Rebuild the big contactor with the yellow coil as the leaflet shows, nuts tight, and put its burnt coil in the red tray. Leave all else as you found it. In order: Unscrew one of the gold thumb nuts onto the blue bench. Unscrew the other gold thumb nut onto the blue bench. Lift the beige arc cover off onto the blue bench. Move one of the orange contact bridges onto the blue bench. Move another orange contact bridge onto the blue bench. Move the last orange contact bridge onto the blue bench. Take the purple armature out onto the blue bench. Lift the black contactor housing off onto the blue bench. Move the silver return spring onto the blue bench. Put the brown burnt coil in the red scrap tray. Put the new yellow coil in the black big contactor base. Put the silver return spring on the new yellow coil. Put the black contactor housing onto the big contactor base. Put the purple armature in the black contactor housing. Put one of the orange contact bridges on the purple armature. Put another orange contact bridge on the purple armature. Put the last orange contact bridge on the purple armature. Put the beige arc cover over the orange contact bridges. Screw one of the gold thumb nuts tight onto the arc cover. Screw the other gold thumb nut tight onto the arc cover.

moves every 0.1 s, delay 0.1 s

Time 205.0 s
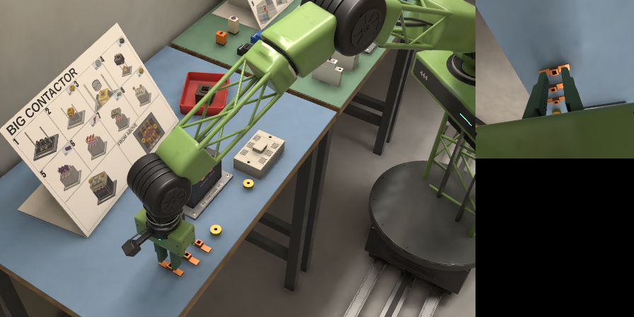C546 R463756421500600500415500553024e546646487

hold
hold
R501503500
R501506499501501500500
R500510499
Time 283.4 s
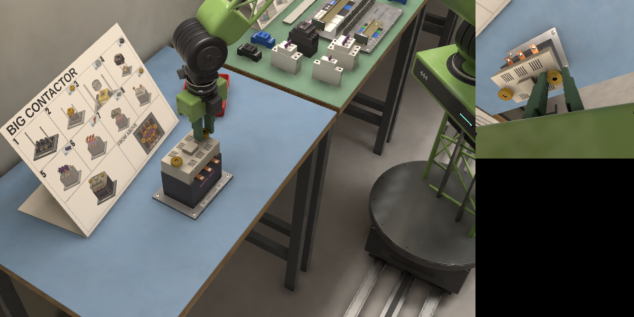C546 R479729490500600500566500575024e562596530

R500501500500540500500
R500501500500540500500
R500501500500541500500
R500501500500541500500
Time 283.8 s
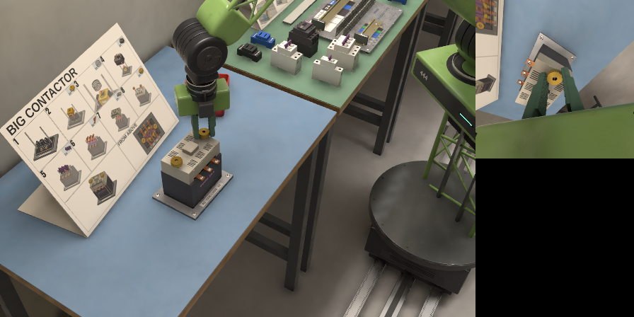C546 R479729490500600500599500517024e562596530

R500501500500541500500
R500501500500541500500
R500501500500541500500
R500501500500540500500
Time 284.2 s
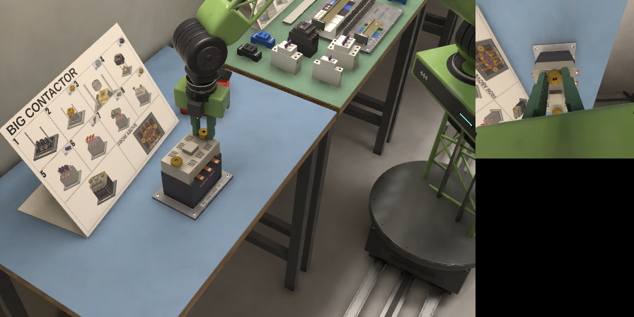C546 R479729490500600500590500457024e562596530

R500501500500530500510
R500501500500500500507
R500500500500472500500
R500499500500460500500
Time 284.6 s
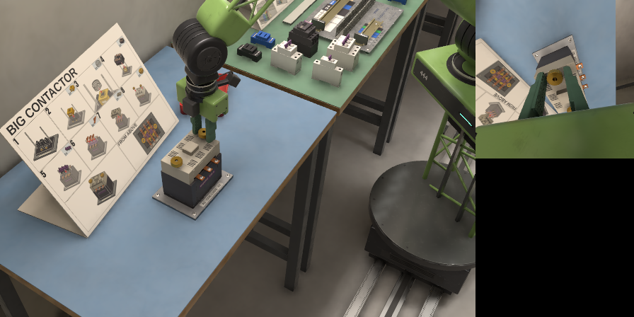C546 R479730490500600500580500439032e562596530

R500500500500459500500
R500500500500459500500
R500500500500459500500
R500500500500459500500
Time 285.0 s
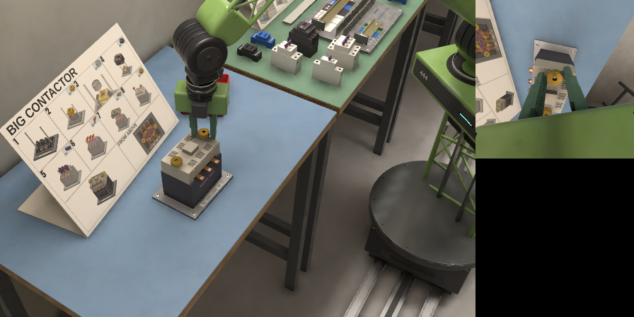C546 R479730490500600500599500489032e562596530

R500500500500459500500
R500500500500458500500
R500500500500458500500
R500500500500459500500
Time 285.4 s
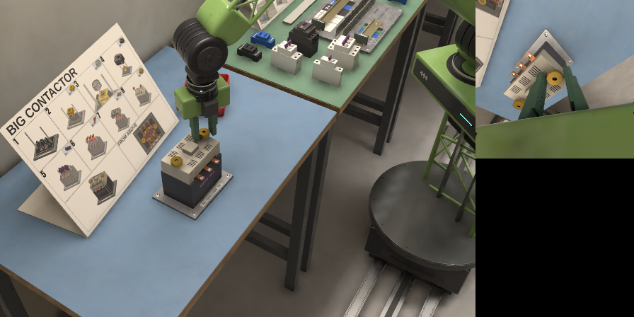C546 R479729490500600500583500555032e562596530

R500500500500459500500
R500500500500459500500
R500500500500459500500
R500500500500459500500
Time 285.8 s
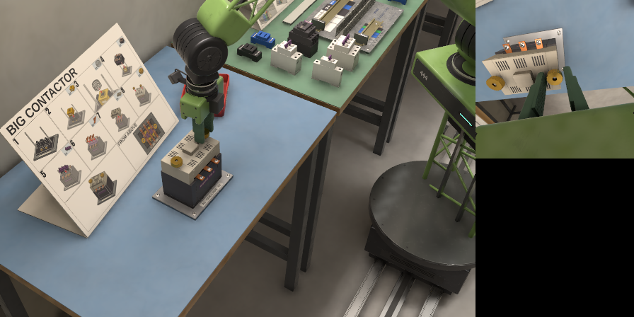C546 R479730490500600500536500593032e562596530

R500499500500459500500
R500500500500459500500
R500500500500459500500
R500500500500459500500
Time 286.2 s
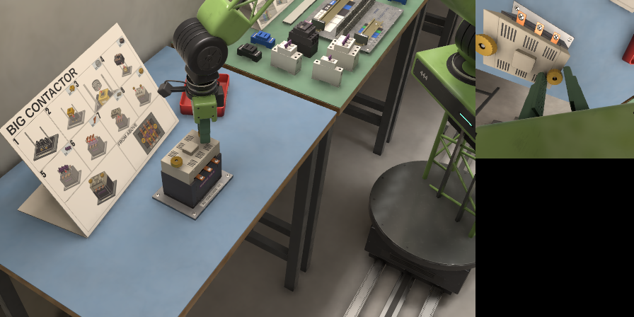C546 R479729490500600500476500597032e562596530

R500500500500459500500
R500500500500459500500
R500500500500458500500
R500500500500458500500
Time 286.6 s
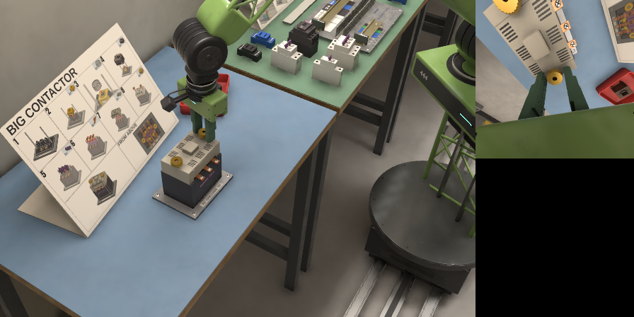C546 R479729490500600500424500565032e562596530

R500500500500459500500
R500500500500459500500
R500500500500459500500
R500500500500459500500
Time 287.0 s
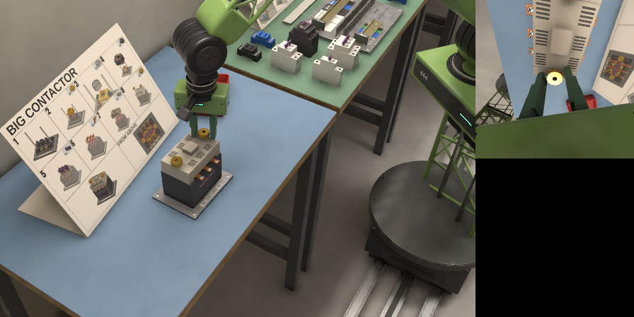C546 R479729490500600500400500509032e562596530

R500500500500459501500
R500500500500459501500
R500499500500459500500
R500500500500459500500
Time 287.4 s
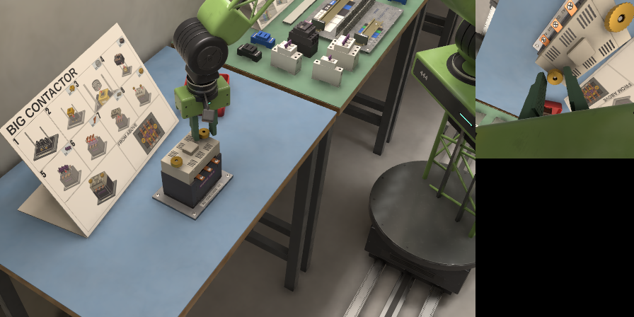C546 R479729490500600500414500450032e562596530

R500500500500459500500
R500499500500459500500
R500500500500474500484
R500500500500506500500
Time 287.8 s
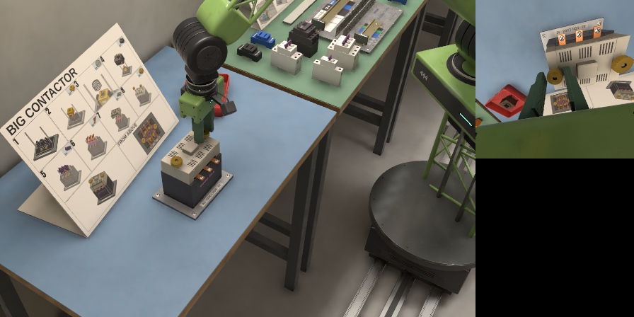C546 R479729490500600500452500412032e562596530

R500500500500531500500
R500500500500541500500
R500500500500542500500
R500500500500541500500
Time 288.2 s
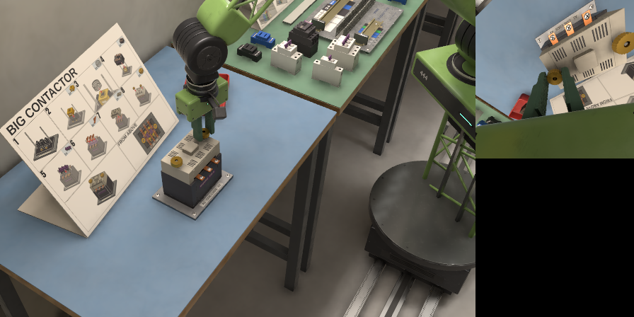C546 R479729490500600500422500437025e562596530

R500500500500541500500
R500500500500542500500
R500500501500542500500
R500500501500541500500
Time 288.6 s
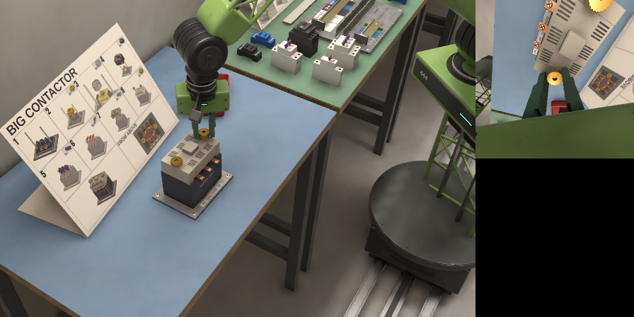C546 R479729490500600500400500494024e562596530

R500500500500541500500
R500500500500541500500
R500500500500541499500
R500500501500541499500
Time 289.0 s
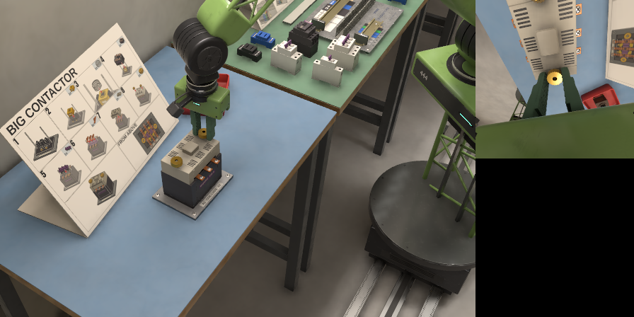C546 R479729490500600500415500552024e562596530

R500500501500541500500
R500500500500542500500
R500500500500542500500
R500500500500541500500
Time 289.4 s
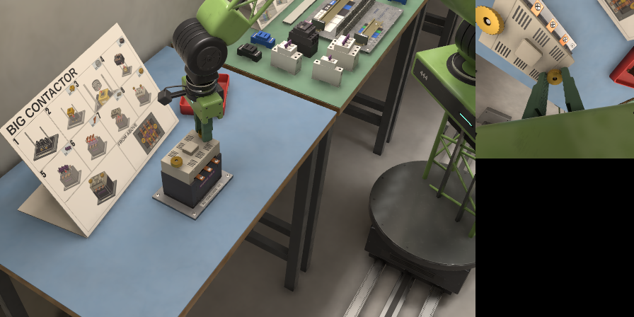C546 R479729490500600500461500592024e562596530

R500500500500541500500
R500500500500541500500
R500500500500541500500
R500500500500541500500
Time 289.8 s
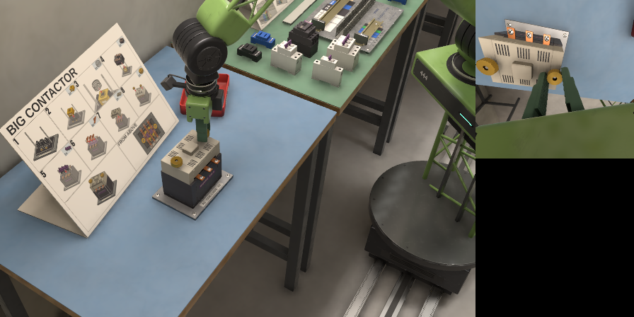C546 R479729490500600500514500599024e562596530

R500500500500542500500
R500500500500542500500
R500500500500541500500
R500500500500541500500
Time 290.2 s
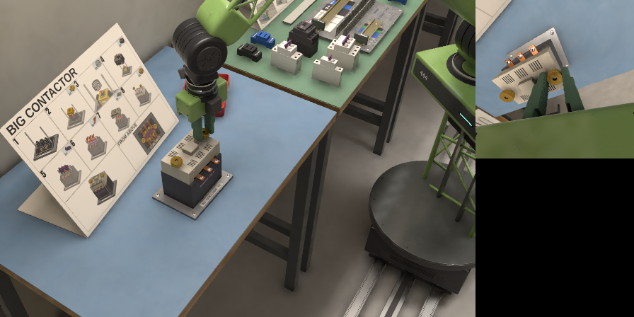C546 R479729490500600500574500567024e562596530

R500500500500541500500
R500500500500541500500
R500500500500541500500
R500500500500542500500
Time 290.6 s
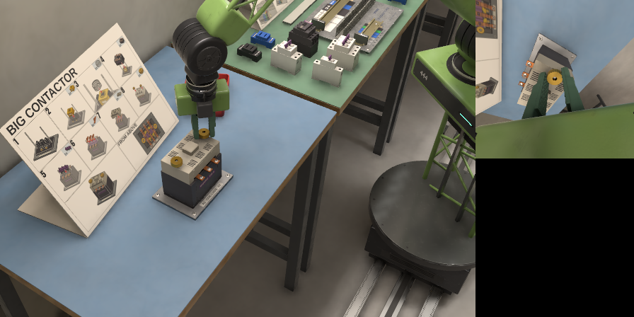C546 R479729490500600500598500520024e562596530

R500500500500542500500
R500500500500541500500
R500500500500541500500
R500500500500541500500
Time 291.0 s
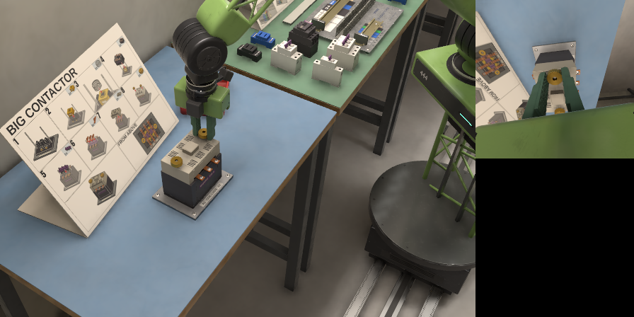C546 R479729490500600500588500452024e562596530

R500500500500530500500
R500500500500514500500
hold
hold
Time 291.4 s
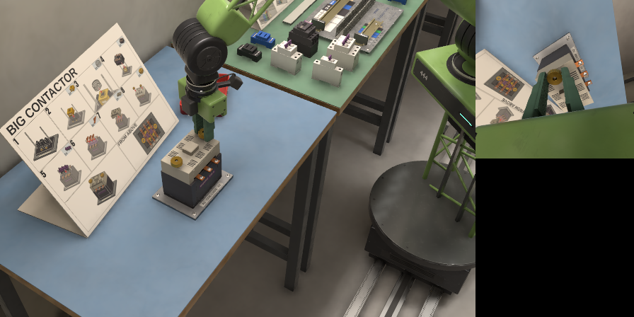C546 R479729490500600500566500425024e562596530

R500500500500483500510
R500500500500466500507
R500500500500459500500
R500500500500458500500
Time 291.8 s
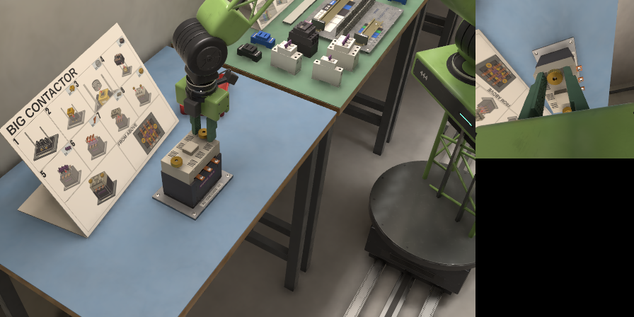C546 R479729490500600500582500443032e562596530

R500500500500459500500
R500500500500459500500
R500500500500459500500
R500500500500459500500
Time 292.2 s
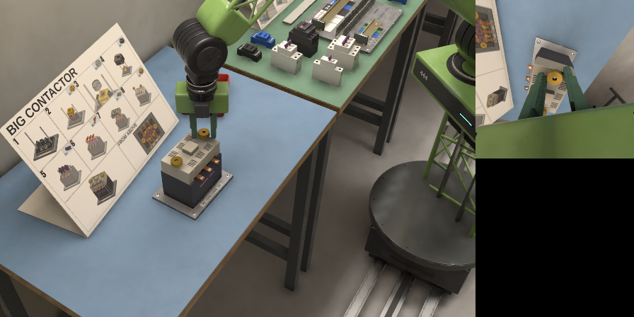C546 R479729490500600500600500509032e562596530

R500500500500459500500
R500500500500458500500
R500500500500458500500
R500500500500459500500
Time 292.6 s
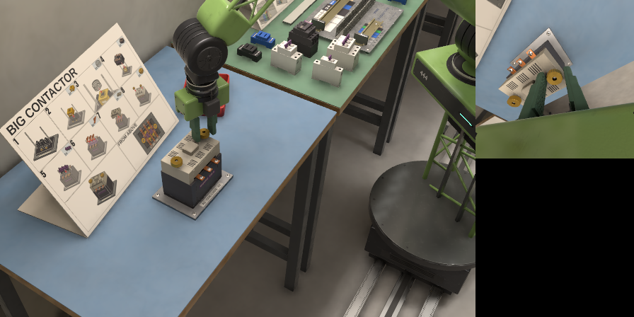C546 R479730490500600500576500565032e562596530

R500500500500459500500
R500500500500459500500
R500500500500459500500
R500500500500459500500
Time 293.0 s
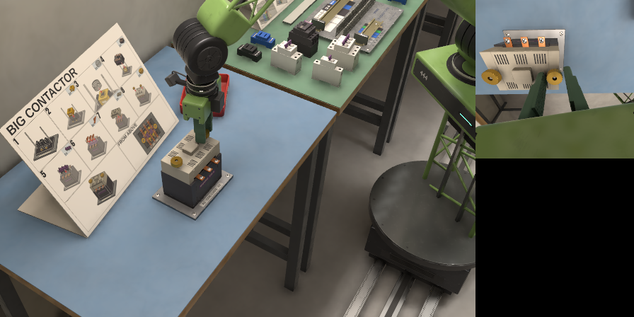C546 R479730490500600500532500595032e562596530

R500500500500459500500
R500500500500459500500
R500500500500459500500
R500500500500459500500
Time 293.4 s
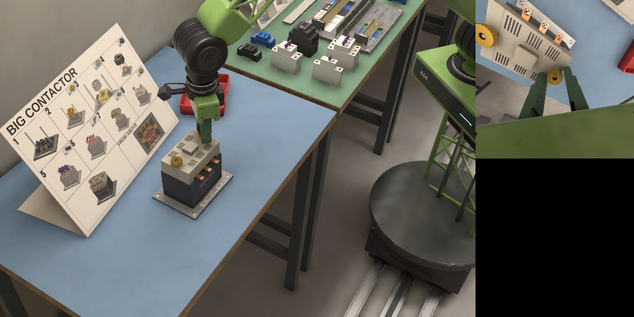C546 R479730490500600500471500596032e562596530

R500500500500459500500
R500500500500459500500
R500500500500458500500
R500500500500458500500
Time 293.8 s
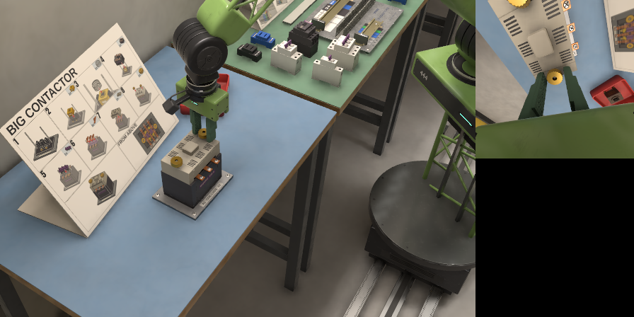C546 R479730490500600500417500555032e562596530

R500500500500459500500
R500500500500459500500
R500500500500459500500
R500500500500459500500
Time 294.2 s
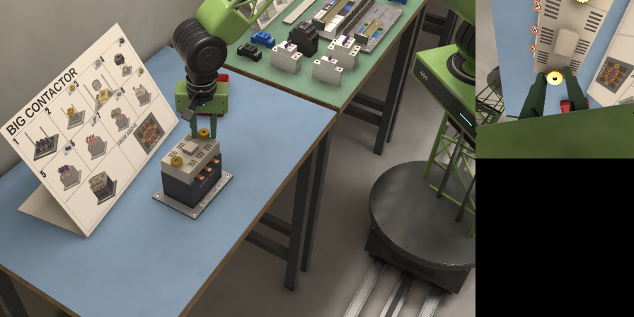C546 R479730490500600500400500496032e562596530

R500500500500459500500
R500500500500459501500
R500500500500459501500
R500499500500459500500
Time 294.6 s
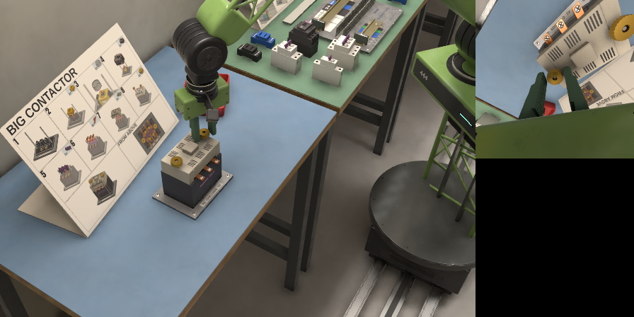C546 R479730490500600500416500446032e562596530

R500500500500459500500
R500500500500469500484
R500500500500499500500
R500500500500528500500
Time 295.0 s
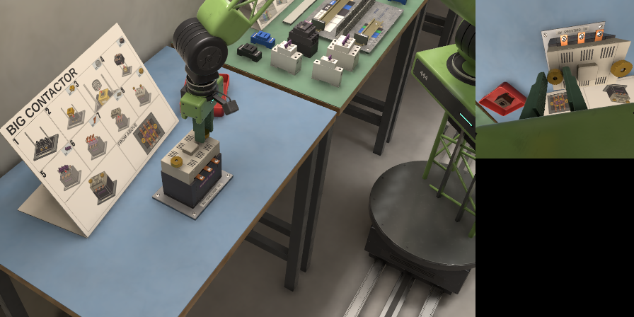C546 R479729490500600500458500409029e562596530

R500500500500540500500
R500500500500542500500
R500500500500542500500
R500500500500541500500
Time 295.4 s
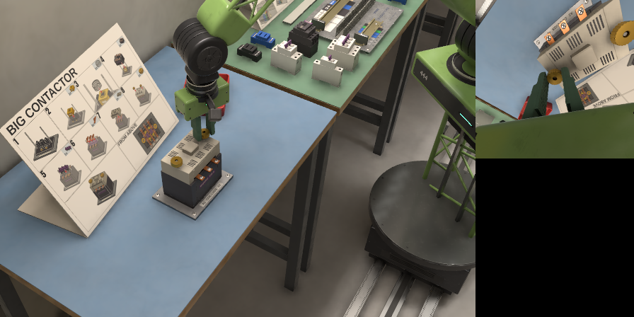C546 R479729490500600500415500447025e562596530

R500500500500541500500
R500500500500541500500
R500500500500541500500
R500500500500541500500
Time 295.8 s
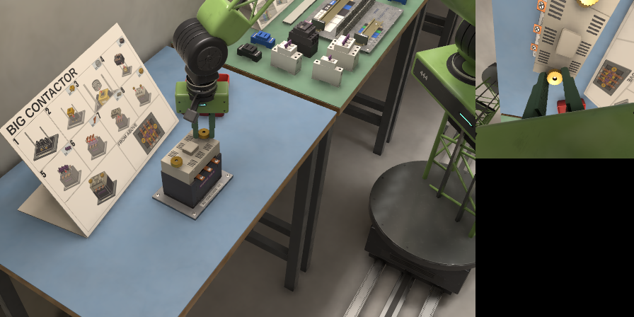C546 R479729490500600500400500506025e562596530

R500500500500542500500
R500500500500542500500
R500500500500541500500
R500500500500541500500
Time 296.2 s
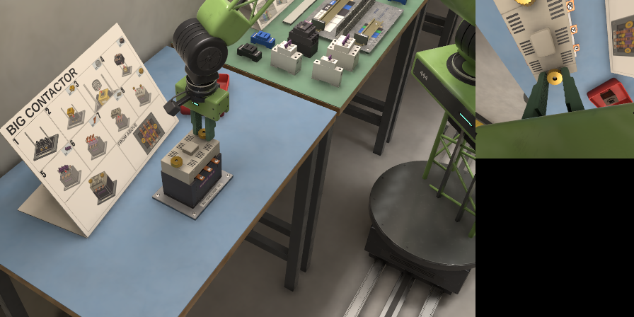C546 R479729490500600500422500563025e562596530

R500500500500541500500
R500500500500541500500
R500500500500541500500
R500500500500541500500
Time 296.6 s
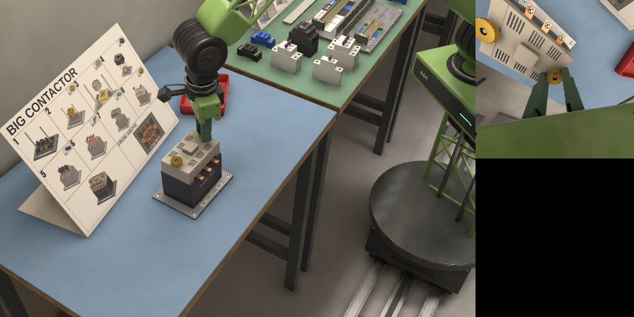C546 R479729490500600500472500596025e562596530

R500500500500542500500
R500500500500542500500
R500500500500541500500
R500500500500541500500
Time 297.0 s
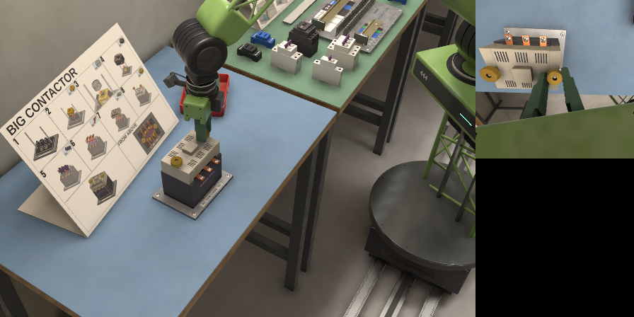C546 R479730490500600500533500594025e562596530

R500500500500541500500
R500500500500541500500
R500500500500541500500
R500500500500542500500
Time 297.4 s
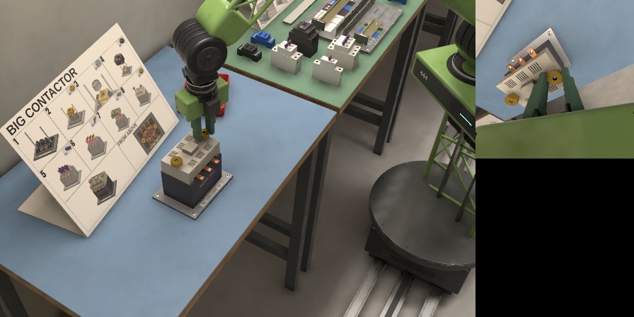C546 R479730490500600500582500558025e562596530

R500500500500542500500
R500500500500541500500
R500500500500541500500
R500500500500541500500
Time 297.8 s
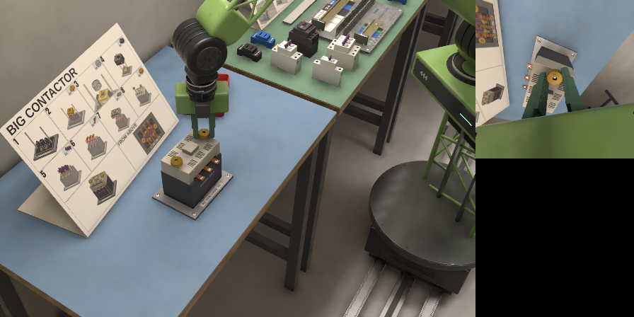C546 R479730490500600500600500500025e561596530

R500500500500541500500
R500500500500541500500
R500500500500541500500
R500500500500526500510
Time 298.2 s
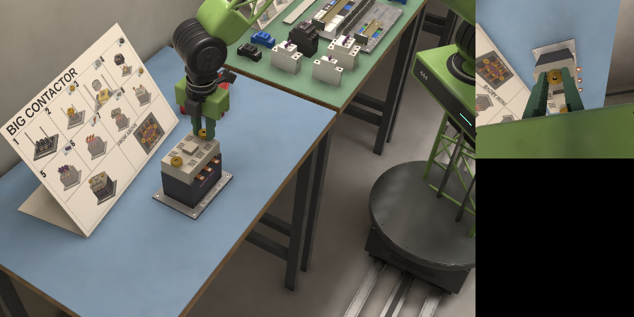C546 R479730490500600500581500442025e562596530

R500500500500494500507
R500500500500469500500
R500500500500459500500
R500500500500458500500
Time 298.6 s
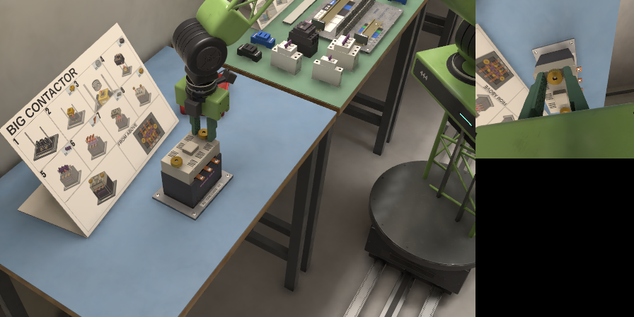C546 R479730490500600500589500455032e562596530

R500500500500459500500
R500500500500459500500
R500500500500459500500
R500500500500459500500
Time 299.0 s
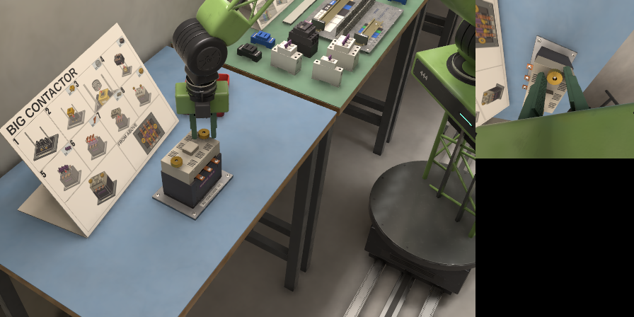C546 R479730490500600500600500507032e562596530

R500500500500459500500
R500500500500459500500
R500500500500459500500
R500500500500458500500
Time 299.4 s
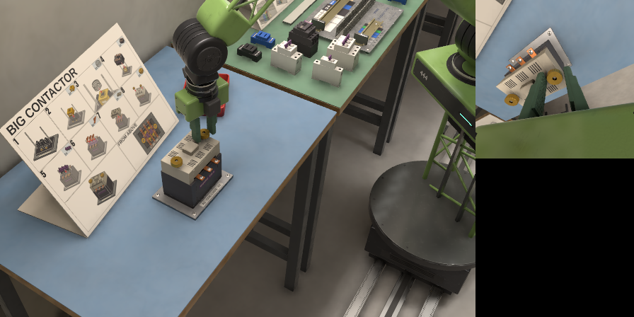C546 R479730490500600500572500569032e562596530

R500500500500458500500
R500500500500459500500
R500500500500459500500
R500500500500459500500
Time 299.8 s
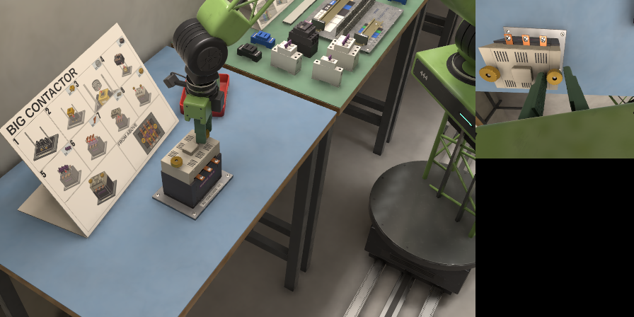C546 R479730490500600500518500598032e562596530

R500500500500459500500
R500500500500459500500
R500500500500459500500
R500500500500459500500
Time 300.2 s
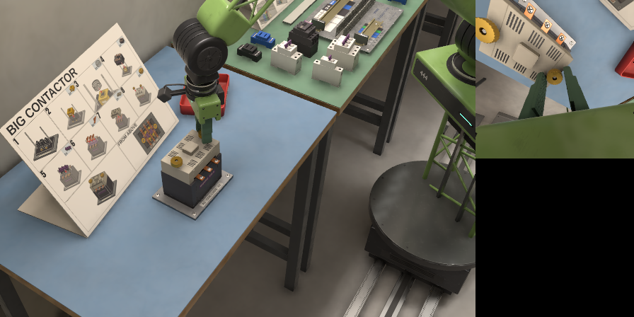C546 R479730490500600500458500591032e562596530

R500500500500459500500
R500500500500459500500
R500500500500459500500
R500500500500458500500
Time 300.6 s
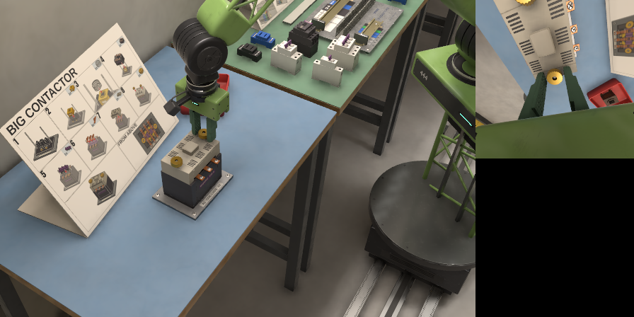C546 R479730490500600500417500556032e562596530

R500500500500458500500
R500500500500459500500
R500500500500459500500
R500500500500459500500
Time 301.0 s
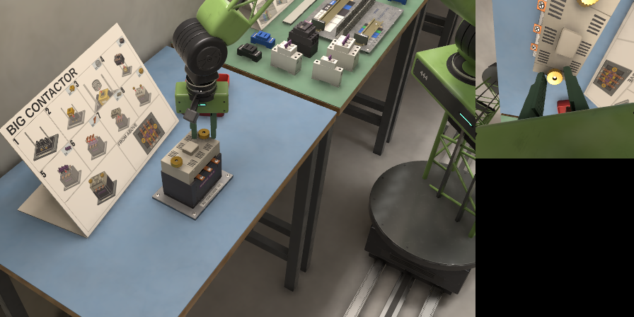C546 R479730490500600500400500490032e562596530

R500500500500459500500
R500500500500459500500
R500500500500459500500
R500500500500459501500
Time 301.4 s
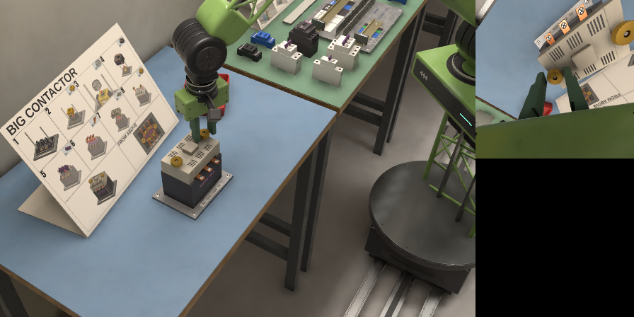C546 R479730490500600500424500434032e561596530

R500500500500459501500
R500500500500469500500
R500500500500486500500
R500500500500497500500
